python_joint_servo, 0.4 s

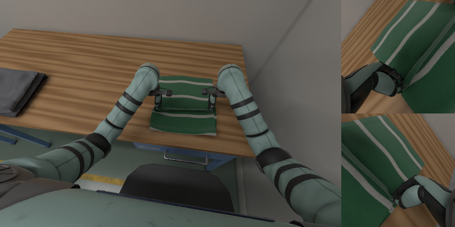R joints 36 14 -21 94 72 -136 79, 462 -120 845, -46 -4 -89, 89 7 -46, 0, tips 15 37 103, 17 49 106, 3 41 102. L joints 31 13 -20 100 72 -141 87, 437 125 841, -46 0 -89, -89 -1 46, 0, tips 12 -37 102, 20 -49 105, 3 -47 104. Torso joints 273. Base. Head 8 55. Camera 112 10 1383, 49 8 -87, 14 -99 -1
right.servo_j([0.631, 0.241, -0.370, 1.643, 1.255, -2.365, 1.387])
right.gripper.move(0.000)
right.move_thumb(0.015, 0.037, 0.103)
right.move_index(0.017, 0.049, 0.106)
right.move_middle(0.003, 0.041, 0.102)
left.servo_j([0.544, 0.220, -0.353, 1.753, 1.258, -2.461, 1.527])
left.gripper.move(0.000)
left.move_thumb(0.012, -0.037, 0.102)
left.move_index(0.020, -0.049, 0.105)
left.move_middle(0.003, -0.047, 0.104)
torso.move(0.273)
base.move(0.000, 0.000, 0.000)
head.move(0.140, 0.962)

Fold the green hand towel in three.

right.servo_j([0.710, 0.222, -0.361, 1.444, 1.300, -2.352, 1.333])
right.move_thumb(0.017, 0.063, 0.088)
right.move_index(0.017, 0.027, 0.095)
right.move_middle(0.004, 0.038, 0.100)
left.servo_j([0.617, 0.229, -0.359, 1.599, 1.355, -2.475, 1.546])
left.move_thumb(0.016, -0.061, 0.088)
left.move_index(0.016, -0.027, 0.095)
left.move_middle(0.004, -0.037, 0.100)
